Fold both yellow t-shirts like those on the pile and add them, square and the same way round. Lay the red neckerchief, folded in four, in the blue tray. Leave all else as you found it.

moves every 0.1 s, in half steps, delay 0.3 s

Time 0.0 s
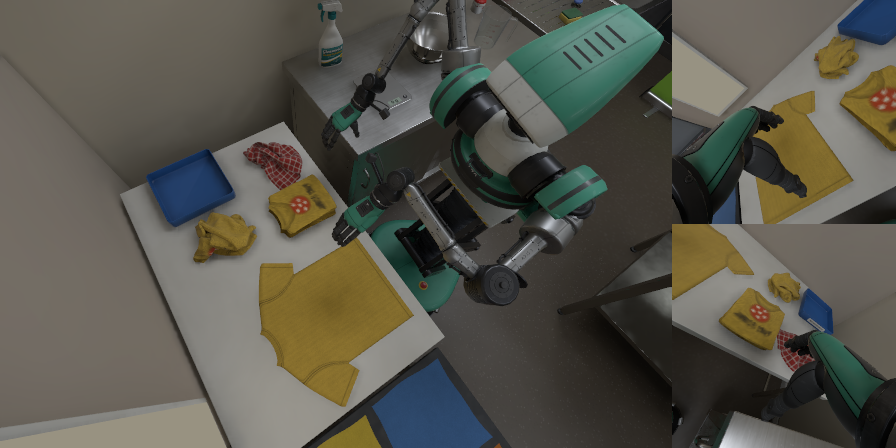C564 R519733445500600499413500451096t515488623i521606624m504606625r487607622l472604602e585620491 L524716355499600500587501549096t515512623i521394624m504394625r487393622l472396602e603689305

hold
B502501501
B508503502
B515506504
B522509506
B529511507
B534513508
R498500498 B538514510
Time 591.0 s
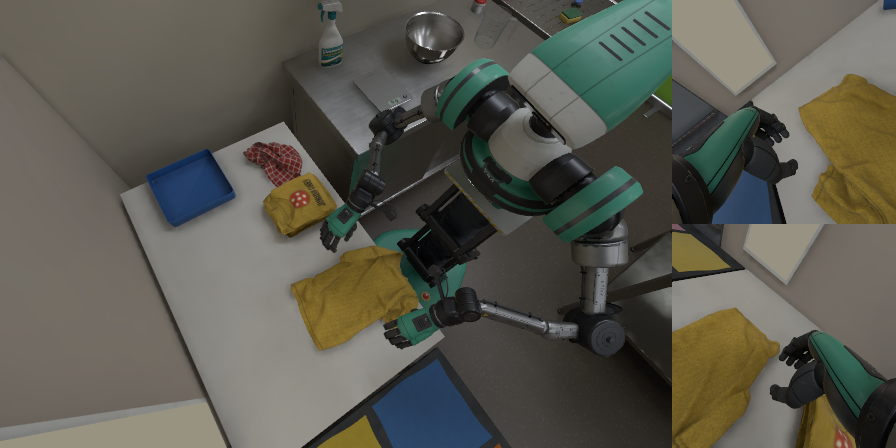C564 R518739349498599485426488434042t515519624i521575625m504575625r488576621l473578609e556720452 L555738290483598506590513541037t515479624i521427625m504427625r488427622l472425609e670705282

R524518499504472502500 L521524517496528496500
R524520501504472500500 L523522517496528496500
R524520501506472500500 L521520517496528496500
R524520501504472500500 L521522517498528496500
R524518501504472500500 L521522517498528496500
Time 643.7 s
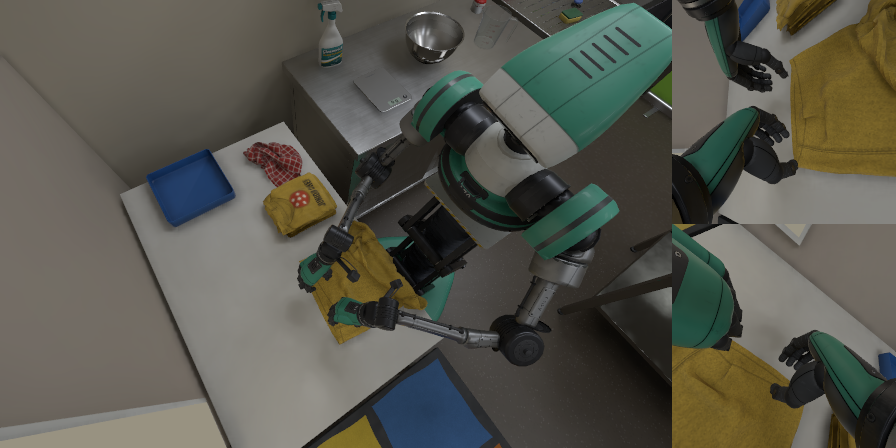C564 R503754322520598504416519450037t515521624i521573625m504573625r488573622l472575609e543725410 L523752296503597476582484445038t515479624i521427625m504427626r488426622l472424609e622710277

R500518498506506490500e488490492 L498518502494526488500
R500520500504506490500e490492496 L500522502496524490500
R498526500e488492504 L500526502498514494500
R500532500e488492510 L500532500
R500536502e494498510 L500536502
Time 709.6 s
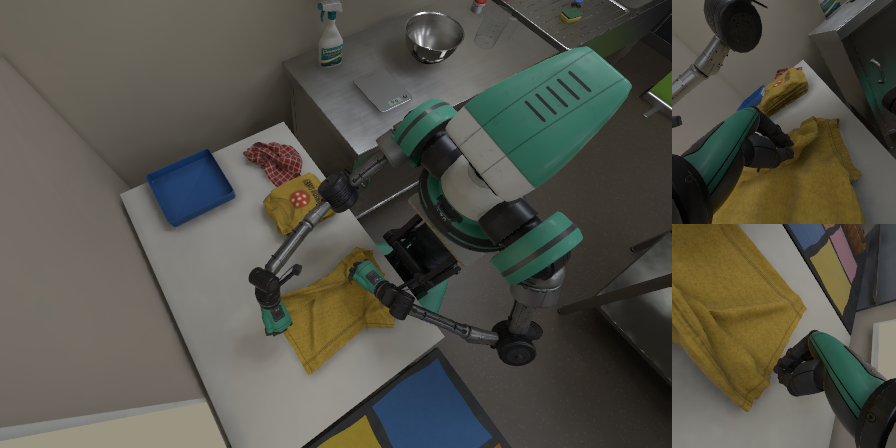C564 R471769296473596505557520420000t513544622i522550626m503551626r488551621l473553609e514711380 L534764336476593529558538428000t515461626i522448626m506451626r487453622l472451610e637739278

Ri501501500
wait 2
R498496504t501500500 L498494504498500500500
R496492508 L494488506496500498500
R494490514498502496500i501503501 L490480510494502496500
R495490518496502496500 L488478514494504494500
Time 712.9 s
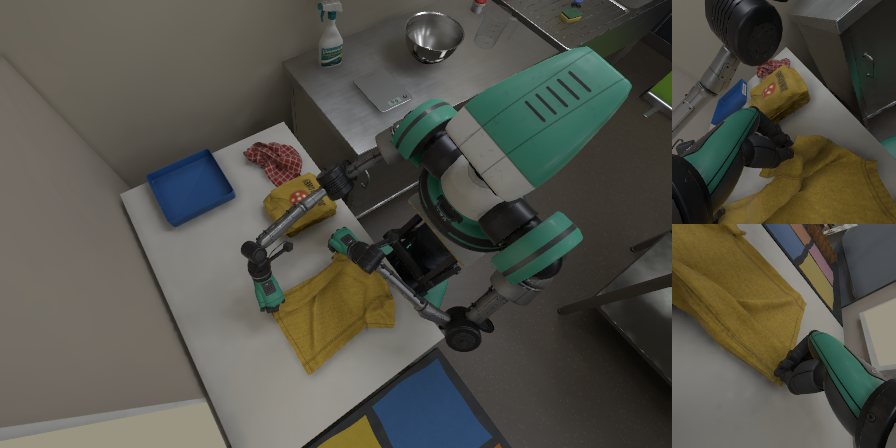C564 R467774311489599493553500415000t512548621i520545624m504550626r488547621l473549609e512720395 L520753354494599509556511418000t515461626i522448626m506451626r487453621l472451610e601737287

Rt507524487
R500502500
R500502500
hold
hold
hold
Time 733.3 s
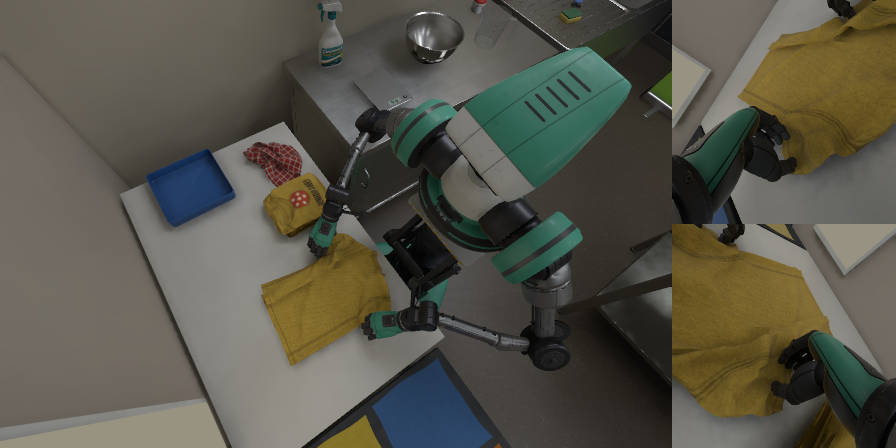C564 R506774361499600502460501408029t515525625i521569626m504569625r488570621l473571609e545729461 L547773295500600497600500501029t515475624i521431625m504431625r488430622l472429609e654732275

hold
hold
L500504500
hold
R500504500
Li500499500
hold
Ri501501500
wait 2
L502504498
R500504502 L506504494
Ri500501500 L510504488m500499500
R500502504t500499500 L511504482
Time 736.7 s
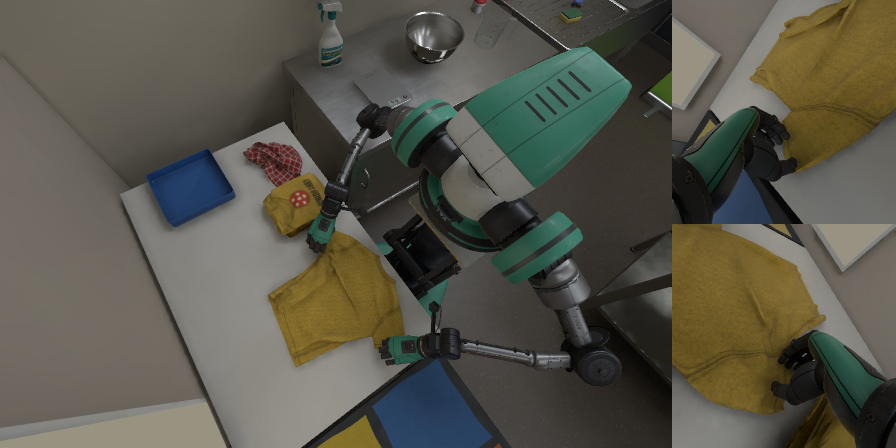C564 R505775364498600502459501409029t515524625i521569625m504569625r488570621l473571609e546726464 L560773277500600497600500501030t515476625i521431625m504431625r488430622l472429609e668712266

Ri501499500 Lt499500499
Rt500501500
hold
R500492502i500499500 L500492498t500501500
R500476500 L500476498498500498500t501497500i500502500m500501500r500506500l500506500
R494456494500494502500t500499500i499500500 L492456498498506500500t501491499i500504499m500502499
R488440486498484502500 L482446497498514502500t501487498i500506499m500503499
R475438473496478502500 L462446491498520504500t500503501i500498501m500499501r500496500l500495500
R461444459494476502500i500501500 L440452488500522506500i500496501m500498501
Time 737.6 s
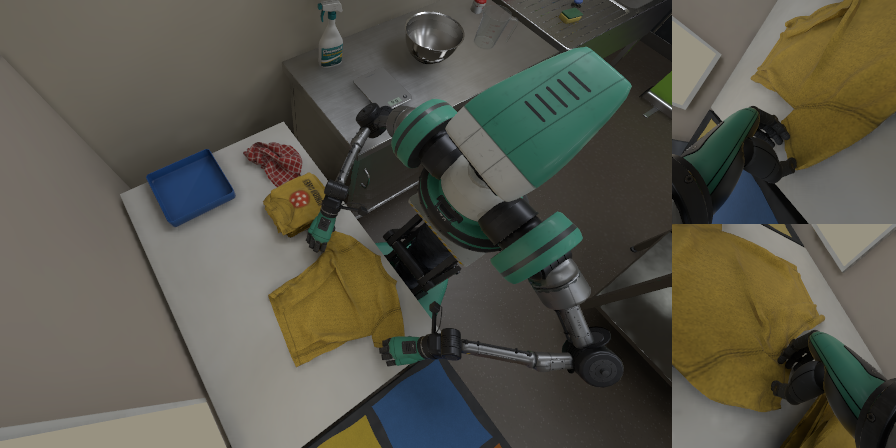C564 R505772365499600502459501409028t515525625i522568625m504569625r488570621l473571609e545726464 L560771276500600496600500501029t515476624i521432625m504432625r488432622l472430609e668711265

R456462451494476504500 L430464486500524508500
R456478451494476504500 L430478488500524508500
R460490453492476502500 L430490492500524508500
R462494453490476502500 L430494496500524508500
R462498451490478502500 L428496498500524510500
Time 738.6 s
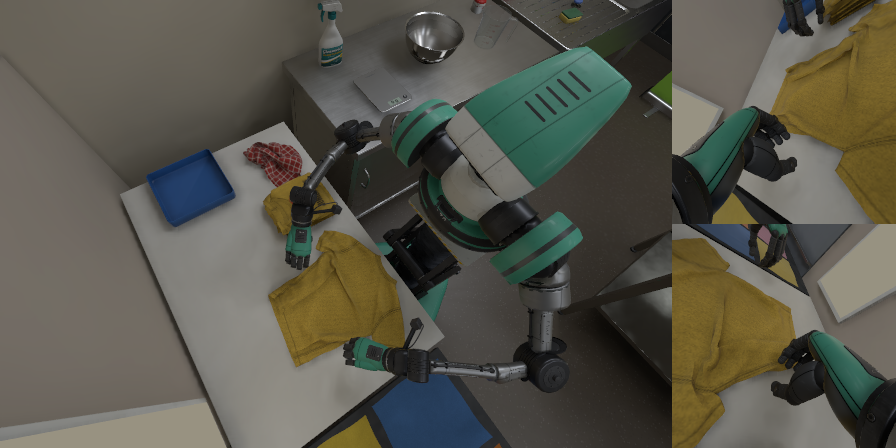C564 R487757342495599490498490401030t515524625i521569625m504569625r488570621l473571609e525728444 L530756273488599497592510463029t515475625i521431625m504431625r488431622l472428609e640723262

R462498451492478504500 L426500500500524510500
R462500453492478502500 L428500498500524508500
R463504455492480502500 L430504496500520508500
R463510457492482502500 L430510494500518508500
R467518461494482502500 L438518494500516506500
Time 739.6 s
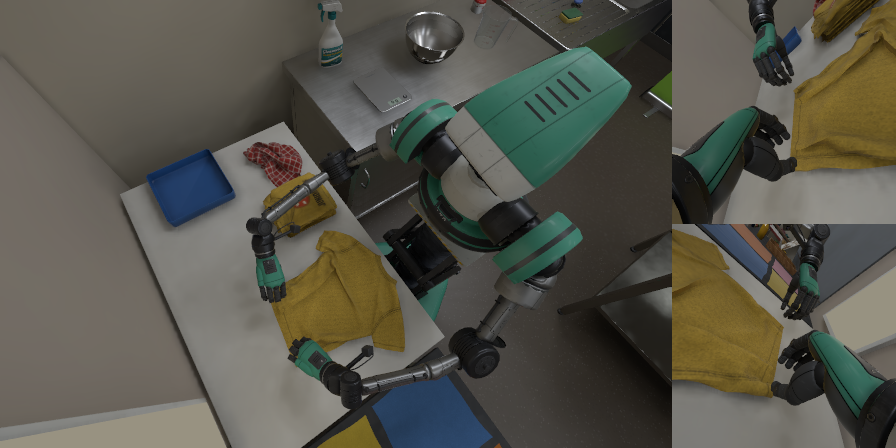C564 R469762316499597475538477410030t515524625i521569625m504569625r488570621l473571609e513725409 L490760272475597507568523431029t515475625i521431625m504431625r488431622l472428609e596722272

L500498500
hold
R500500500 L500500500
R502502498498500498500 L496502504502502502500
R504504492494500498500 L492504508504504504500
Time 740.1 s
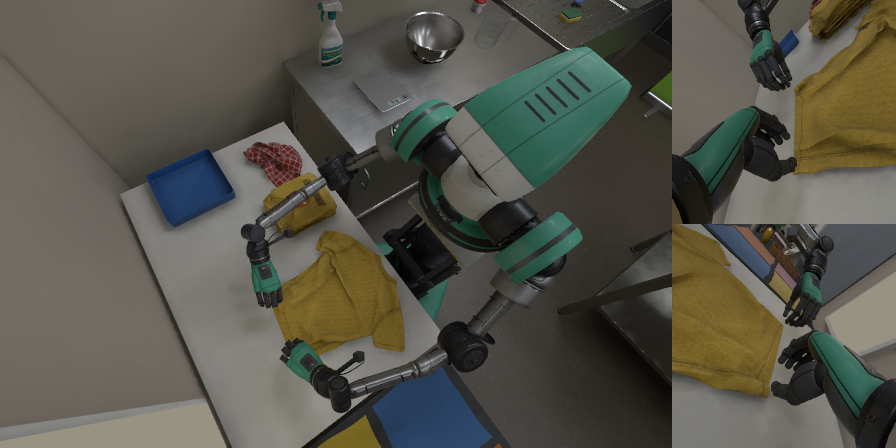C564 R468763314499596473541476412030t515524625i521569625m504569625r488570621l473571609e513724406 L487762272474596508566524429029t515475625i521431625m504431625r488431622l472428609e593720274

R508510488490498496500 L488508510508506508500
R510514488486496494500 L486512510512508512500
R506518490488496494500 L488514508512506512500
R502520494490498494500 L492516502508504508500
R502520498494498496500 L498518500504504504500
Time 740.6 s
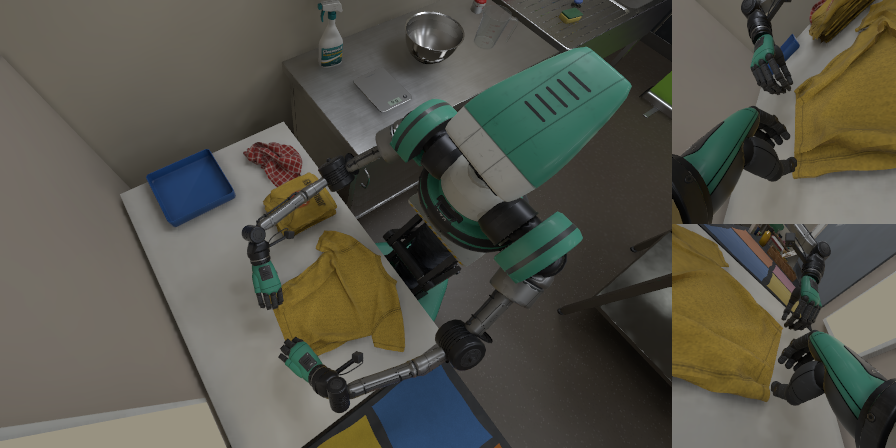C564 R469765312502595468541471414030t515524625i521569625m504569625r488570621l473571609e514725405 L485764274471595513562530428029t515475625i521431625m504431625r488431622l472428609e589720276

R502520502 L500516500
R500516502 L502514500
R500512500 L500510500
R500508500
L500500502
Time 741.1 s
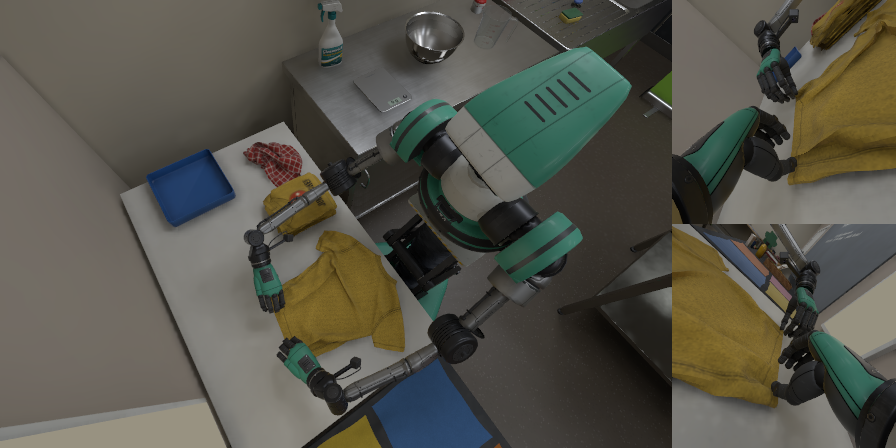C564 R470770311506593463541464417030t515524625i521569625m504569625r488570621l473571609e515726403 L484768275467592520558537427029t515475625i521431625m504431625r488431622l472428609e586719278

hold
hold
hold
L500502500
R500502498
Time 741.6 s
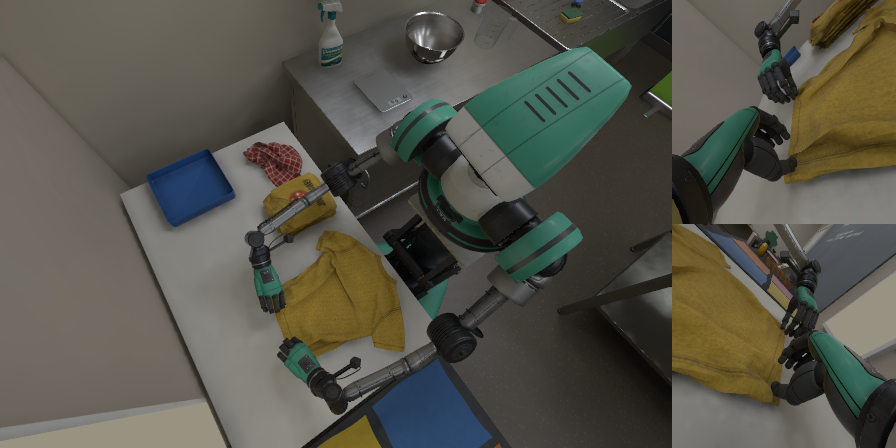C564 R470772311506593463541464416030t515524625i521569625m504569625r488570621l473571609e515726402 L484769275467592519558536427029t515475625i521431625m504431625r488431622l472428609e586719279

L498502500
R500502498 L498502502
R500502500 L500502502
R500504500 L500504500
hold
hold
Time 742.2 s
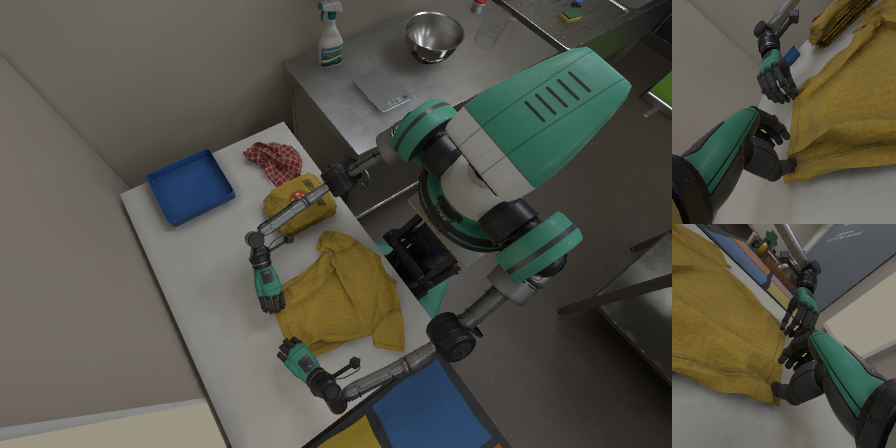C564 R470772310506593463541464416030t515524625i521569625m504569625r488570621l473571609e515726402 L483770275467592520558536427029t515475625i521431625m504431625r488431622l472428609e585719279

hold
L500500500
R502500498 L500502502
R502502498
R500504498t500501500 L498502500
hold
R500504498 L500502500
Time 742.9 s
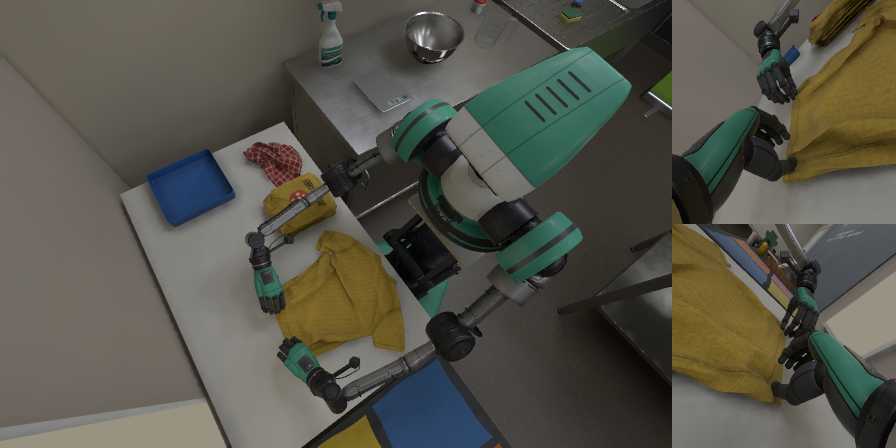C564 R470773310506593463541464416029t515524625i521569625m504569625r488570621l473571609e515726401 L483770275467592519558536427029t515475624i521431625m504431625r488431622l472428609e585719280

Rt500499500
L500504500t500501500
R500502500
Lt500502500
Rt501498500
hold
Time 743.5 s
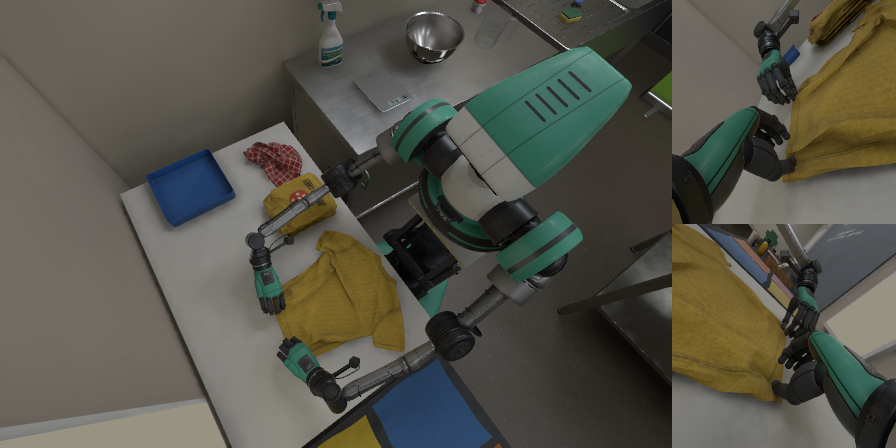C564 R470773310505593463541464416028t515526624i521569625m504569625r488570621l473571609e515726401 L483770275467592519558536427028t515474624i521431625m504431625r488431622l472428609e584718280

Rt501497500 L500502500t500503501
R498502502 L500502498
R496502506t501497501 L502504496
R494504508 L504504494
R492504510 L504504492
R492506510t500495501 L506504490t500505501
R492506512 L506506490
R492506512t500494501 L504506490
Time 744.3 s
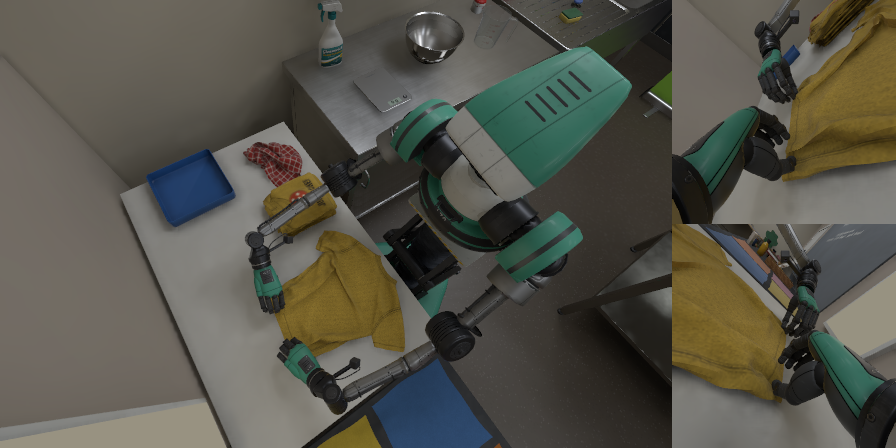C564 R469773311505593463542464417027t515527624i521569625m504569625r488570621l473571609e515726401 L484770274467592519558536427027t515473624i521431625m504431625r488431622l472428609e584718279

R490506512t500493501 L504506490t500506501
R490508512t500492501 L506508490t500507501
R492508512 L506508488t500508501
R492506512t500490502 L506508488t500509501
R492508512t500489502 L506508488t500510501
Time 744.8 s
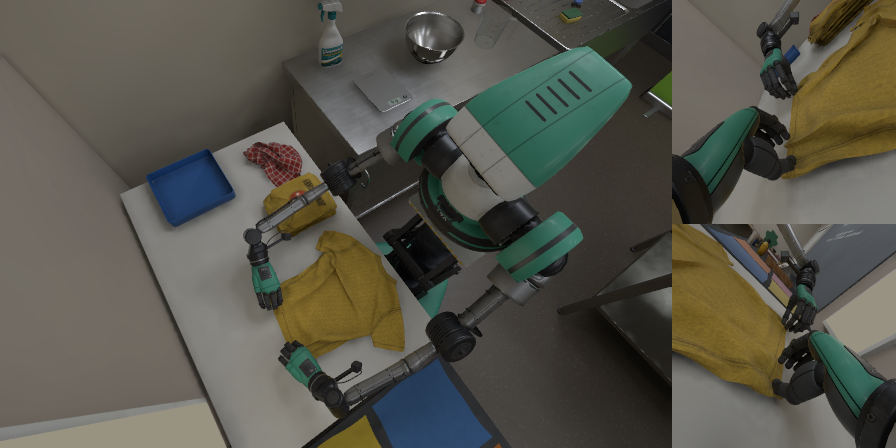C564 R467774314505593463541464417026t515528624i521569625m504569625r488570621l473571609e515726402 L485771272466592520558537427026t515472624i521431625m504431625r488431622l472428609e584717279

R490508512t500489502 L506508488t500511501
R490508512t500489502 L506508488
R490508512500500500500t500488502 L506508488t500512502
R490508514t500487502 L506510488t499513502
R490510514t500486502 L506510488
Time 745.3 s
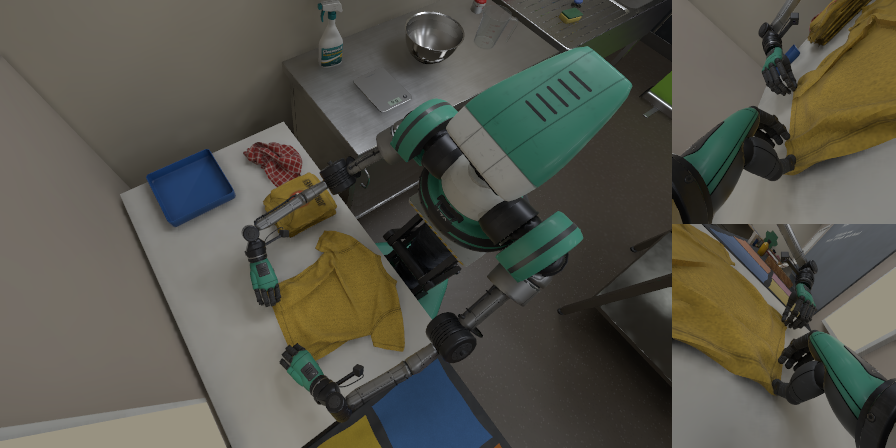C564 R465774317505592462541464417026t515528624i521569625m504569625r488570621l473571609e514725403 L486771270466592520558537427026t516472623i521431625m504431625r488431622l472428609e584717278

R490510514t500485502 L508510488t499514502
R490510514t500484502 L508510488t499515502
R492510512t500483501 L506510488t499516502
R492510510t500482501
Rt500481501 L502512494t498517502
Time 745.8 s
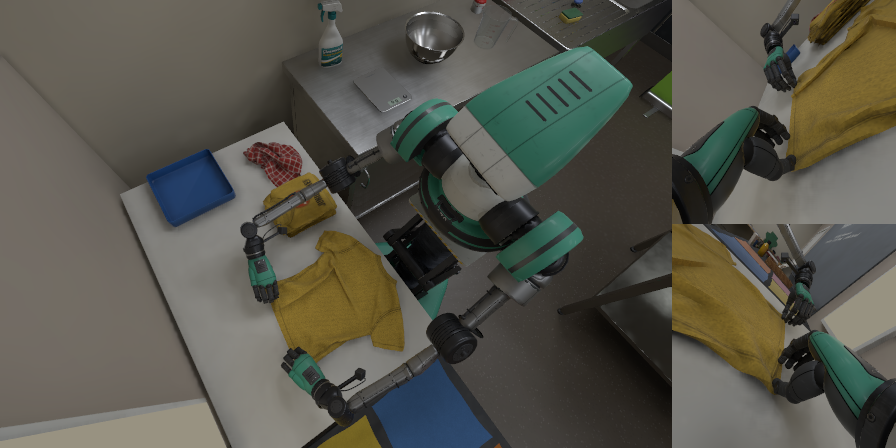C564 R464774319505592462542463417025t515529624i521569625m504569625r488570621l473571609e514725404 L487771268466592520558537427026t516472624i521431625m504431625r488431622l472428609e584716278

R496512506 L504512496500498498500
R496512504t500483502 Lt498517502
Rt500498501i500499500m500499500r500494500l500495500
Rt501506499i500496499m500497499 Lt499517501
Rt501510498i500494499m500496499l500496500
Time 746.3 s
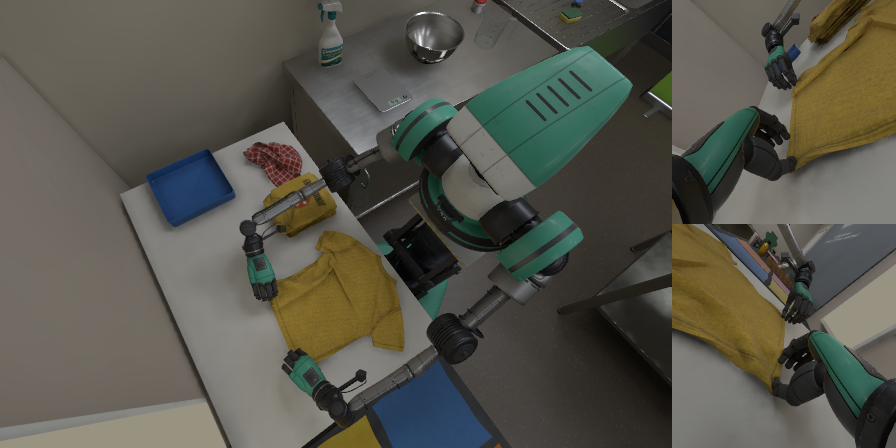C564 R463774320505592462542463417028t515526624i521569625m504569625r488570621l473571609e513724404 L487770267466592519558537428028t515474624i521431625m504431625r488431622l472428609e585716277

Rt501503499r500497500l500497500
Rt499488503i500504501m500503501r500505500l500505500 Lt498517501
Rt499484504r500506500
Rt499482504i500504501
Rt499483503 L502514496
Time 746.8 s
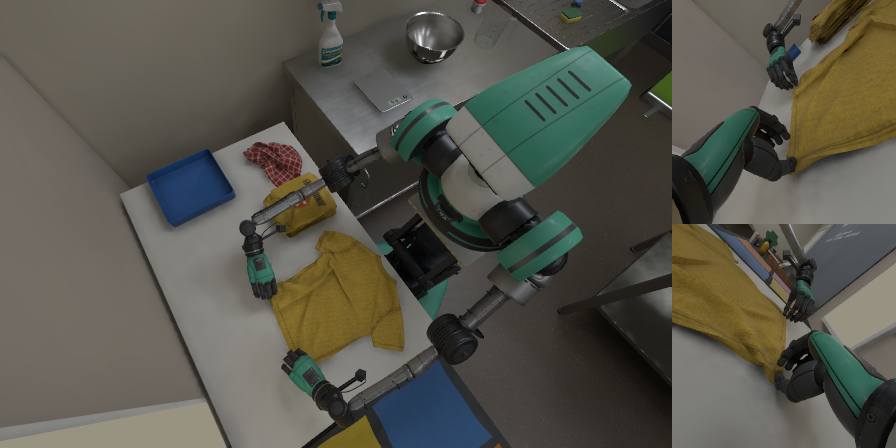C564 R463775321505592462542463417014t516536622i521565625m504566625r488564621l473567609e513724404 L487770267466592519558537428029t515475624i521431625m504431625r488431622l472428609e585716277

Rt500483502
Rt500483502 L502514496
Rt500483502 Lt499516501
Rt500483502
Rt500483502
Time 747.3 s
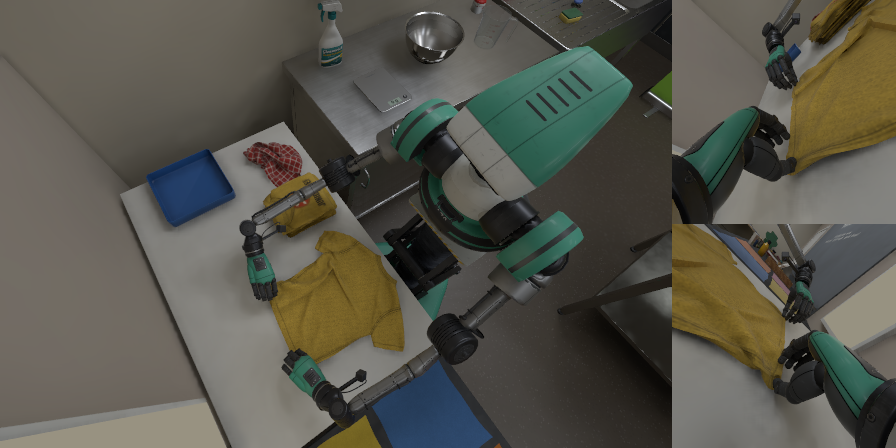C564 R463774321505592462542463417025t515529624i521569626m504569625r488569621l473571609e513724404 L487770267466592519559537428029t515475624i521431625m504431625r488431622l472428609e584716277

Rt501483502
Rt501483502
Rt501483501
Rt501483501
Rt501483501
Rt501483501
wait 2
Lt500516501
R498510502t502483502
R500496500 L502512498
R504480498 L502512500498500498500
R516458491508498500500t501489500 L502512500492502494500
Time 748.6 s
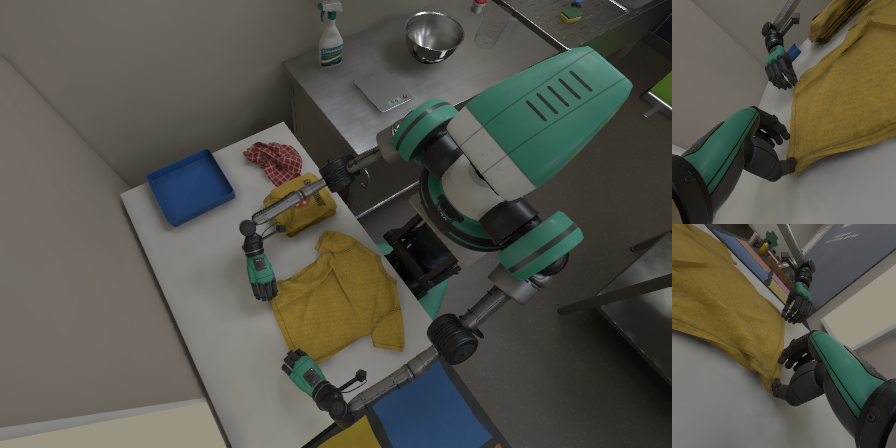C564 R463773320505592462542463417030t515524624i521569626m504569625r488569621l473571609e513724404 L487770267466592519558537428029t515475624i521431625m504431625r488431622l472428609e584716277

R532440487514498502500t500504500 L502514502484502491500
R550440484518498501500t499513499 L502516502480502487500t499513501
R562454486518498501500t499514499 L504516500480502487500
R566470486514498502500 L504516498486502490500t500511501
R566482484510500500500 L504516498492502494500t501509501
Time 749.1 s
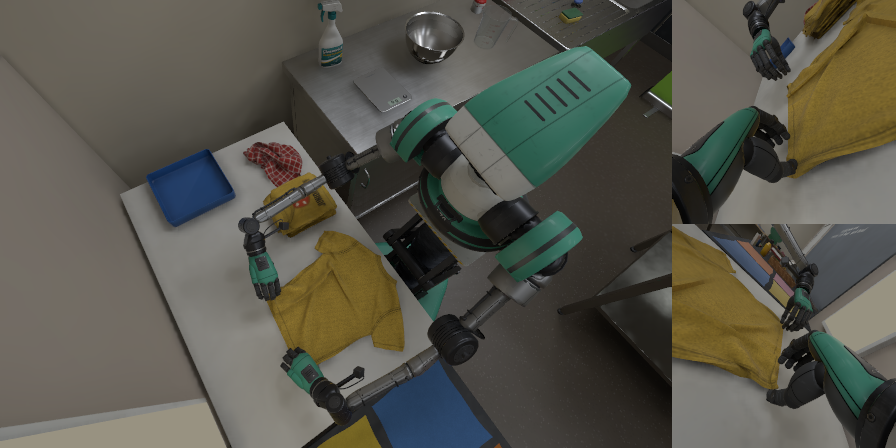C564 R469762319504595470543471414038t516516626i521569626m504569625r488569621l473571609e513725409 L487771267472595510559525424032t514478624i521431625m504431625r488431622l472428609e585717277

R567488482508500500500 L504514498494502496500
R569490480506498500500 L504514498494502496500t502507501
R571492478506498500500 L504514498496500496500
R573490478508500500500 L504514498496500496500t502506501
R575492478508500500500 L504514498496500496500t503506501
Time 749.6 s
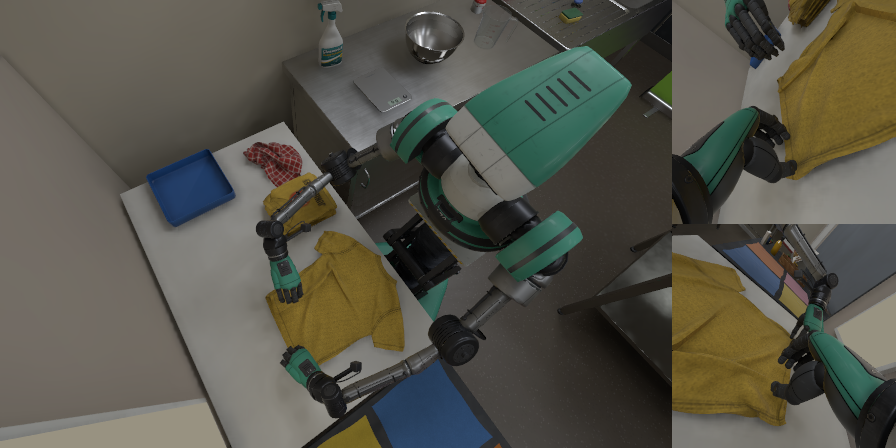C564 R486756316503598480544480412030t515524625i521569626m504569625r488569621l473571609e516728414 L487771267478597501559514421033t514479625i521431625m504431625r488431622l472428609e585716277

R577494475508498500500 L504514498494502496500t503505501
R577496473508498498500 L502514500
R577496473508500500500 L502514500496500496500t504505501
R575496474508500500500 L504514498496500496500t504504501
R573498472508498500500 L504514498496502496500
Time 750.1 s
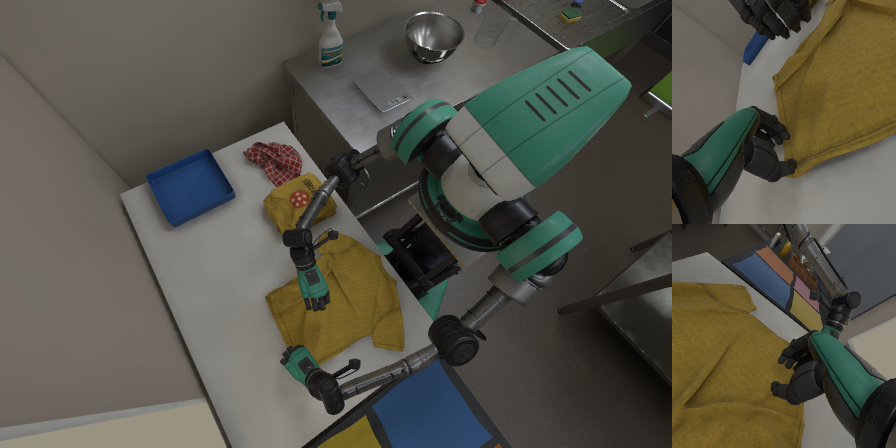C564 R506754310503599487545487411030t515524625i521569626m504569625r488569621l473571609e519731412 L487772267480598496559509420032t514478625i521431625m504431625r488431622l472428609e585716277

R571498470506498500500 L504512500496502498500t504504501
R571500470506498500500 L504512500496500498500
R569502470506498500500 Lt504503500
R569506470506498502500
R569508468506496502500 Lt503502500
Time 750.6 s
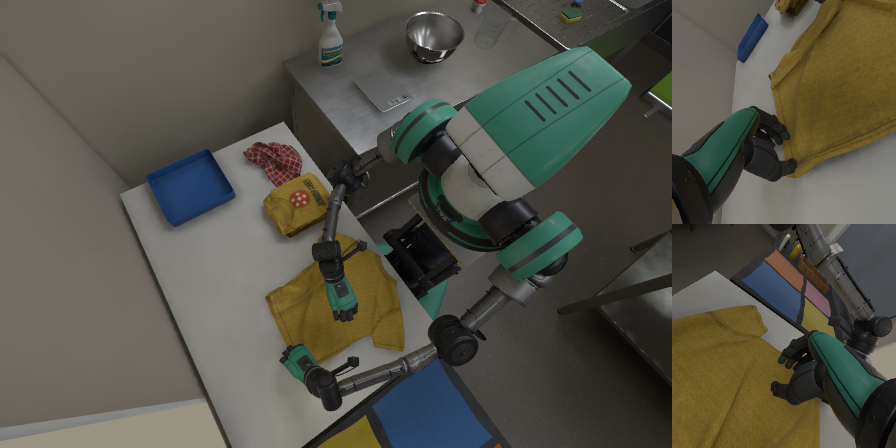C564 R526753303502600493546493411030t515524625i521569626m504569625r488569621l473571609e521733406 L487772267482598491558504419031t515477625i521431625m504431625r488431622l472428609e585716277

R567510466504496500500 Lt503501500
R565512464504496500500
R567514464506496500500 Lt502500500
R567516464506496502500
R563518464504498502500 Lt502499500
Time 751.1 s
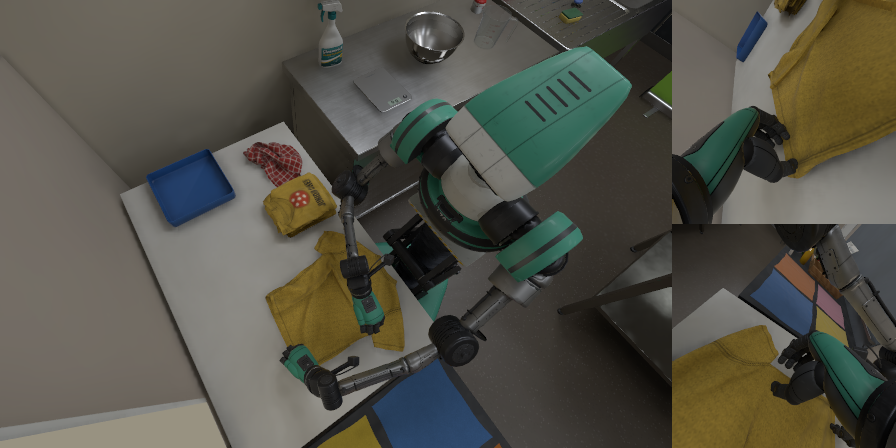C564 R542755296502600498548497412030t515524625i521569626m504569625r488569621l473571609e525734398 L487772267482598491558504419032t516478624i521431625m504431625r488431622l472428609e585716277

R557518466504498500500
R549516470 Lt502498500i500501500
R537512477502498500500
R524508485 Lt501498500
R512504492500498500500 Lt501498500
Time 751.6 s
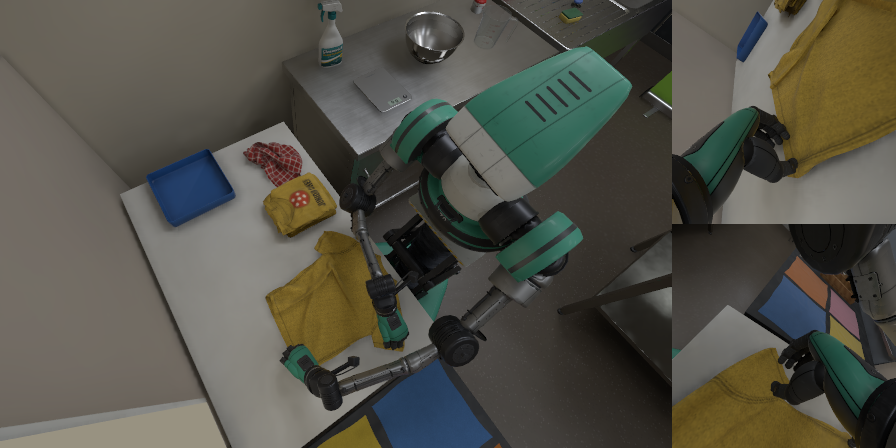C564 R561759287501600503551503414030t515524625i521569626m504569625r488569621l473571609e532735384 L487772267482598492559504419031t516477624i521431625m504431625r488431622l472428609e585716277

Lt501497500
Li500502500
hold
hold
hold
hold
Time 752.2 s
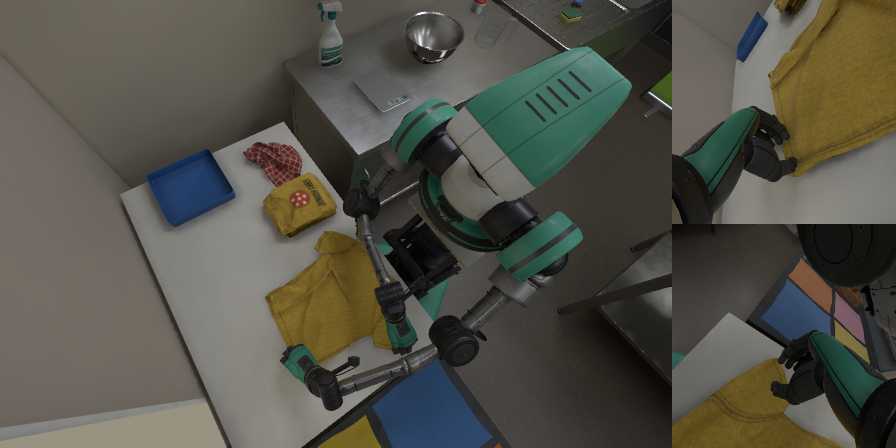C564 R564760285500600504552503414030t515524625i521569626m504569625r488569621l473571609e534735382 L487772267482598492559504419029t516475624i521431625m504431625r488431622l472428609e585716277

Lt500498500
hold
Li501501500
R498502498 Lt500499500
hold
R498502498 L502506500
R498506496500502500500 L502500498500500496500t500500501
R500512494498504500500 L502490498t500501500
R502516494498506500500 L502480496500498496500t500501500
R502516494498504500500 L506476494500498496500
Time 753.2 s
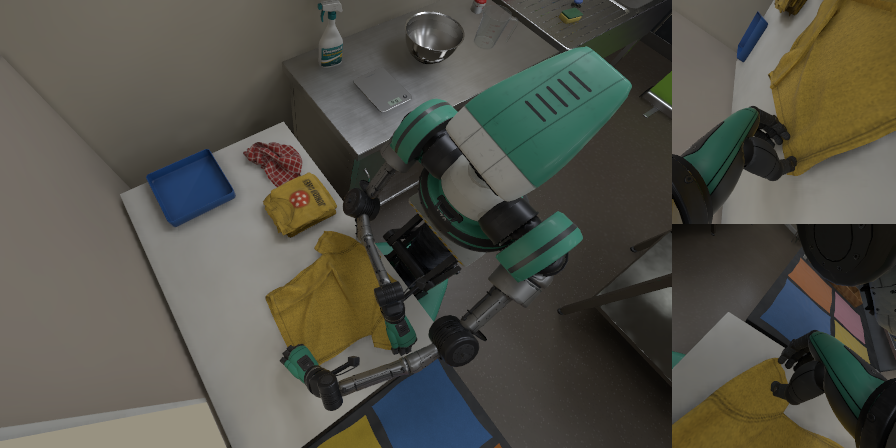C564 R564761285500600504552503414030t515524625i521569626m504569625r488569621l473571609e534735382 L487772267482598492559504419028t515474624i521432625m504431625r488431622l472428609e586716277

R502514494498502500500 L512480490i499499500
R502512496 L520486485
R502512496 L525490483
R500512496 L529492483
R500510498 L526494485
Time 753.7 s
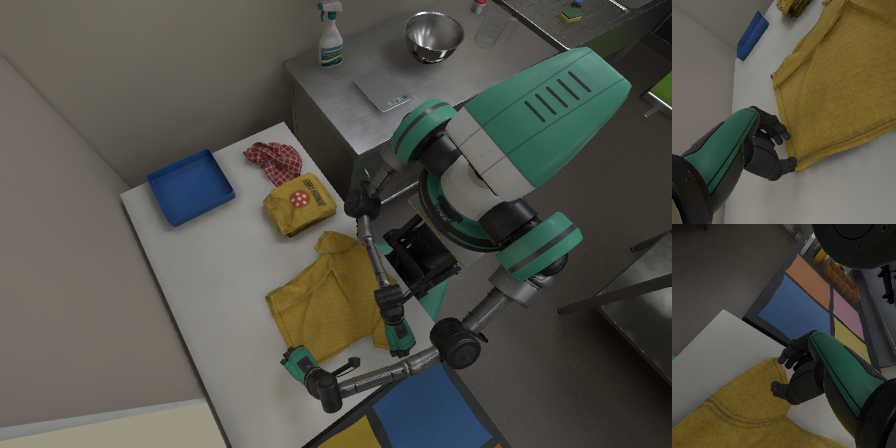C564 R564765283501600502549502413030t515524625i521569626m504569625r488569621l473571609e535736383 L489768265485599491560502420028t515475625i521432625m504431625r488431622l472428609e587715274

R502512498 L518498487
R500516500 L510506492
R500518500 L504516496
R500518500 L502522498
R502514500 L500522500
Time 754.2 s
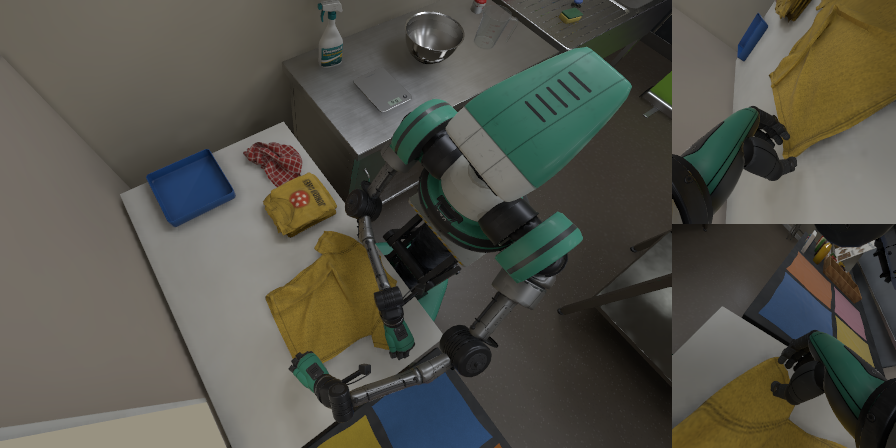C564 R564768282500600502549502413030t515524625i521569626m504569625r488569621l473571609e536737383 L495766261485599491560502420029t515475625i521431625m504431625r488431622l472428609e593717271

R502512500 L500518500
R500508500 L500512500
hold
hold
hold
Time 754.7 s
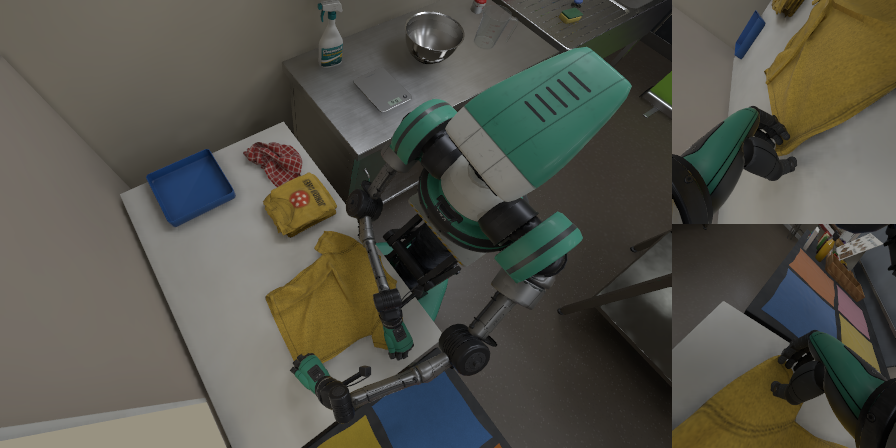C564 R564772282500600502549502413030t515524625i521569626m504569625r488569621l473571609e537737383 L496771261485599492559502420029t515475625i521431625m504431625r488431622l472428609e592718272

hold
hold
R502498502
Li501500500
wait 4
R500500500
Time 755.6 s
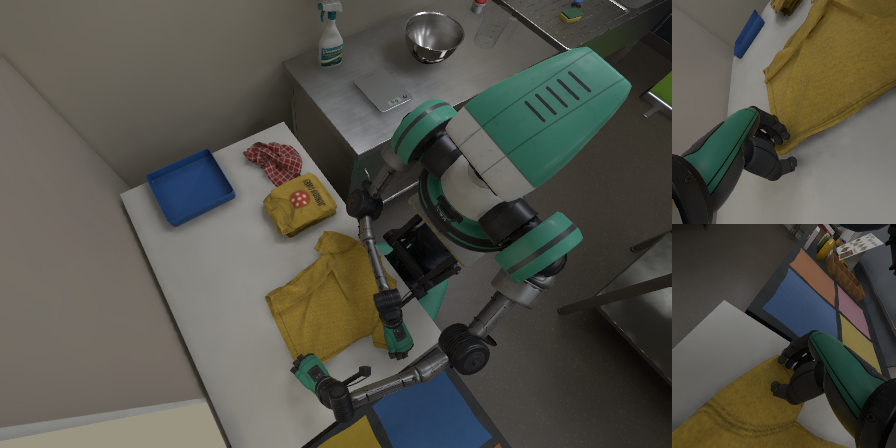C564 R564772282500600502549502413030t515524625i521569626m504569625r488569621l473571609e537737383 L496772261485599492560502420029t515475625i522431625m504431625r488431622l472428609e592718272

R500502500 L500502500i499500500
R500504500 L500504500
R500504500 L500504500
R500504500 L500506500
R500504500
R500504500 L500504500
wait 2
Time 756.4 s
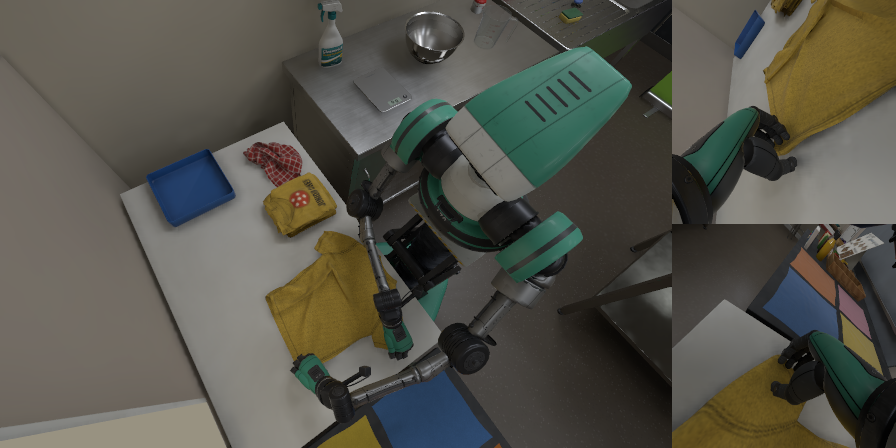C564 R565773282500600502549502413030t515524625i521569626m504569625r488569621l473571609e537738384 L496772261485599492559502420028t515475625i521432625m504431625r488431622l472428609e592718272

hold
R500504500 Li501499501
hold
L500506500
Ri500501500 Li500498500
hold
hold
Rm500501500
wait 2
R498504500t500505499i500498500m500498500r500497500l500497500 Lt500496500i500502501m500504500r500504500l501504500
Rt500506499i500496500m500496500r500495500l500495500 Lt500494500i500504500m500505500r500506500l501505500
R498504502t500505500i500496500l500495500 L500506500t500494500i500505500m500505500r500506500l500505500
R496506504t500503500i500495500m500496500r500495500l500495500 L498506502t500495500i500506500m500505500r500506499l500505500
R496506506t500503500i500496500m500496500r500495500l500495500 L498506504t500495500i500505500m500505500r500506499l500505500
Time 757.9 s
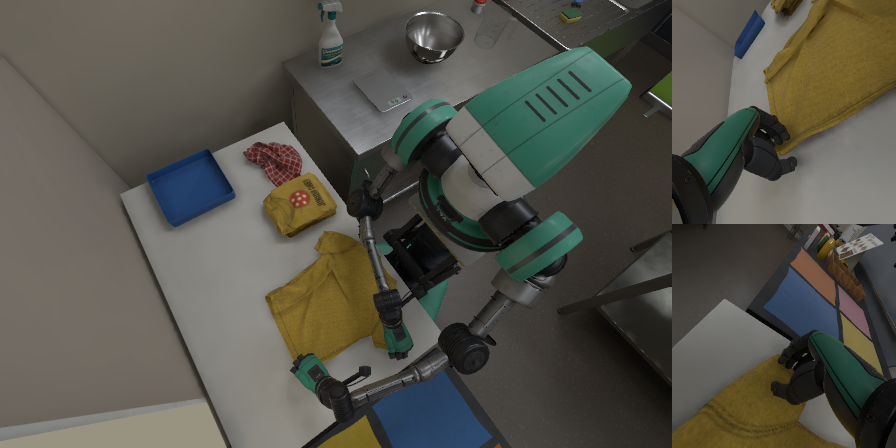C564 R565773282501600502549501413026t515527624i521568625m504568625r488568621l473570609e537738384 L496772261485599492560503420025t515473625i521433626m504434626r488433622l473431609e592718272

R496504506t500504500i500496500m500496500r500495500l500495500 L496506504t500495500i500506500m500505500r500506500l500505500
R496504506i500496500m500496500r500495500l500495500 L496506504t500495500i500506500m500506500l500505500
R496506506t500504500i500496500m500496500r500495500l500495500 L496506504t500495500i500506500m500506500r500505500l500506500
R494506506t500504500i500496500m500496501r500495500l500494500 L498506504t500495500i500506500m500506500r500505500l500506500
R494504506t500504500i500496500m500496501r500495500l500494500 L498506504t500494500i500506500m500506500r500505500l500506500
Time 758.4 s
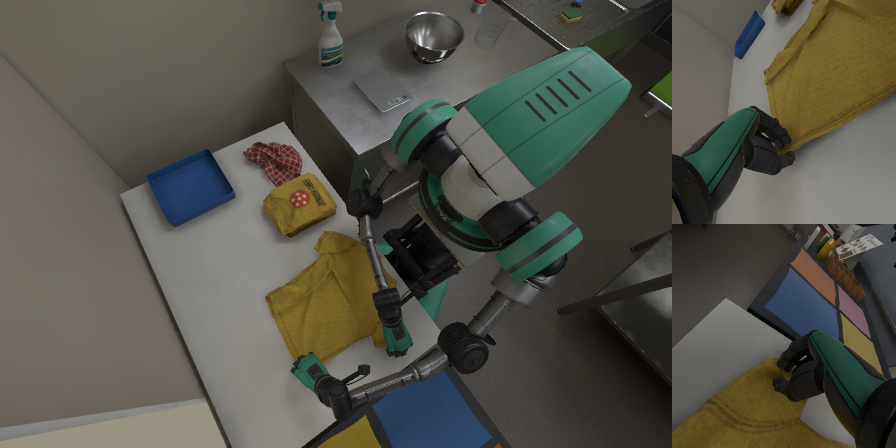C564 R564773283501600502549501413013t515533624i521561625m504561625r488560622l473561609e536738385 L495772262485599492559502420008t515464625i521441626m504442626r488443622l472439609e591718273

R496504506t500504500i500496500m500496500r500495500l500494500 L496508504t499493499i500506499m500506499r500505500l500506500
R496506506t500504500i500495500m500495500r500495500l500494500 L496508504i500507498m500506499r500505500l500506500
R496506506t500505500i500495500m500495500r500495500 L496506506t500488496i500507498m500503498
R496506506t500506500i500494500m500495500r500496500 Lt502476490i499513495m501506496
R496506504t500507500i500493499m500495500 Lt504465483i498519492m501509495
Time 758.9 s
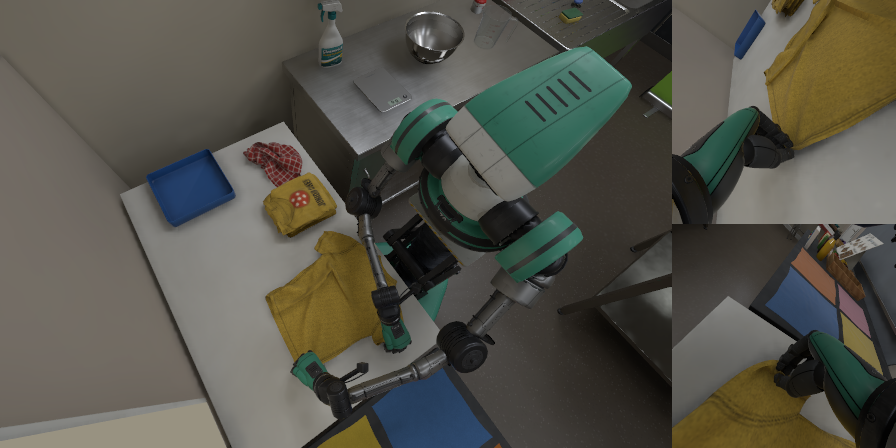C564 R563773285500600502549501413002t515538624i521555625m504554625r488552622l472552610e536738386 L494772263485599492560502420000t515461626i521448626m504450626r488451622l472448610e591718273

Rt501511497m500497499 L498506502t504463481i498519491m501509495
R496506502t502524491i499486495m501493497
Rt504535483i498480491m501490495 Lt506471485m501511494
Rt504536481i497479490m501490494
R498504500t504536482i497480491 L500506498
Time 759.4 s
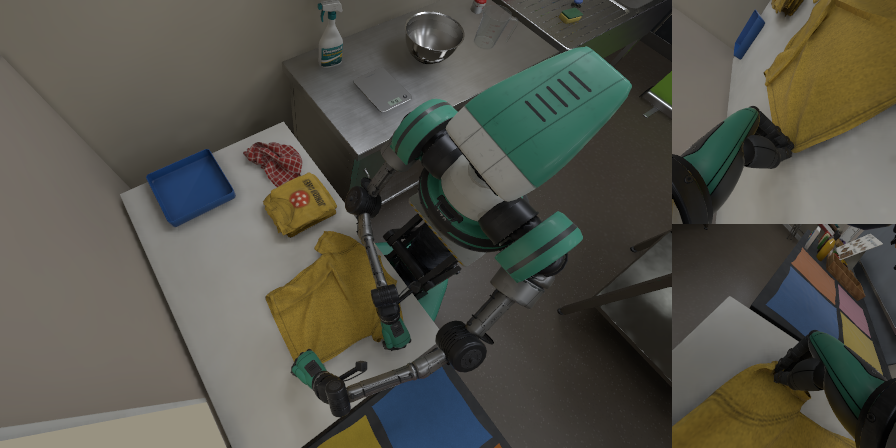C564 R563773285500600502549501413000t515539626i521552626m504550626r487547622l472549610e536738387 L493772264485599492560502420000t513450622i521454624m504450626r488453622l472451610e590718274

hold
hold
hold
Rm501489495
hold
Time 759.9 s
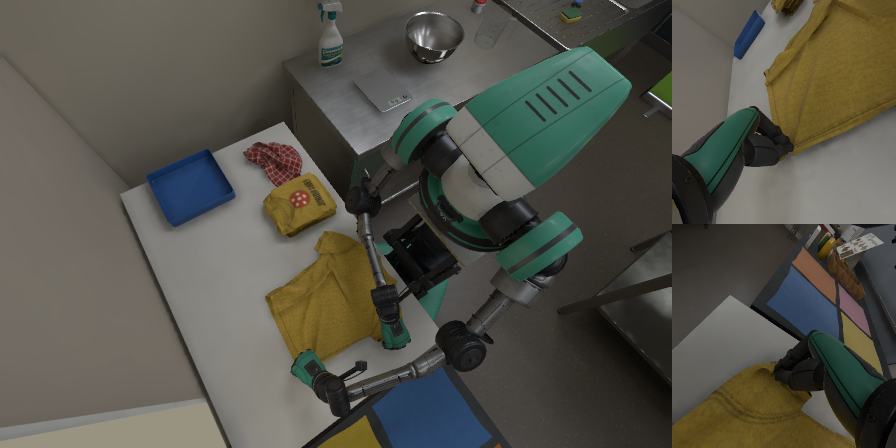C564 R563773286500600502549501413000t515543625i522551626m504551626r488547622l472549610e536738387 L493772264485599492560502420000t513450622i521454624m505449627r488453622l472451610e590718274

hold
R498500502 L500504500
R496496502500500498500 L498500502500500498500
R494488504498500498500 L498496502498498498500
R492482506496500498500 L496490504
R494478508496502498500 L498486504498500498500
R496478506 L498486504498500498500
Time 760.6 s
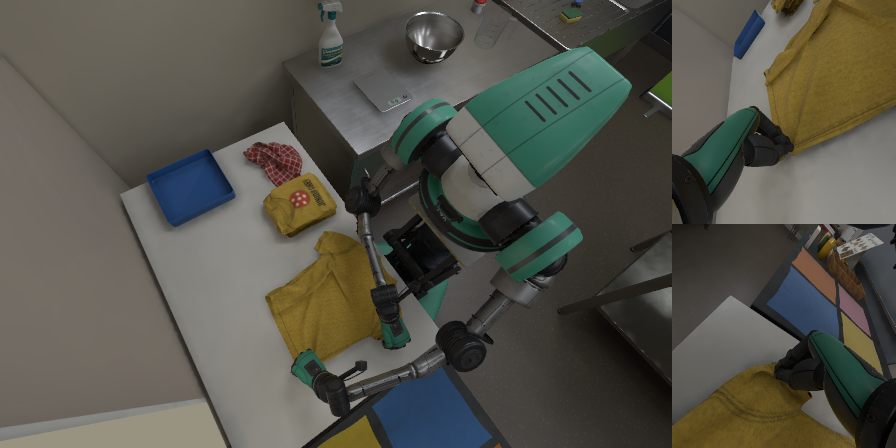C564 R562773286501600502549501413000t514544625i522550626m502550626r488547622l472549610e535738387 L493772264486599491560501420000t513450622i521454624m505448627r488453622l472451610e590718274

R496482506498500498500 L496488504498500498500
R494484504 L498490504
R496488504498500498500 L498492504498500500500
R498490502498500498500 L500494502
Lt503500500i500499500m499503497r500496500l501496500
